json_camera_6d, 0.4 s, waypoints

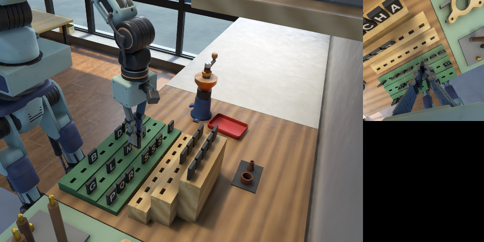R -125 40 808, -9 81 58, -62 42 -67, 8. Base. Camera 714, 7 -81 -58
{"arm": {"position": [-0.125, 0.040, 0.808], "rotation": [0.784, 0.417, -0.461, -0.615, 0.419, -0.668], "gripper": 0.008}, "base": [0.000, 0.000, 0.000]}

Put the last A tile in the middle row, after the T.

{"arm": {"position": [-0.043, 0.053, 0.801], "rotation": [0.034, 0.588, -0.809, -0.996, -0.044, -0.074], "gripper": 0.000}, "base": [0.000, 0.000, 0.000]}
